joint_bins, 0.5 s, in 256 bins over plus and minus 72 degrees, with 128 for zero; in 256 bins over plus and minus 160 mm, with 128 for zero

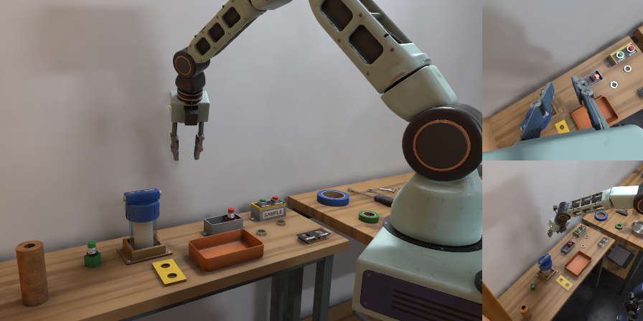R joints 2 39 -8 84 -18 37 -133, 686 -159 257, 34 -31 -89, -66 -75 1, 45. Torso joints 445. Camera -29 647 505, 53 -81 -24, -83 -56 3

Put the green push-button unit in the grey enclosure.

123 131 140 121 130 126 109 83 128
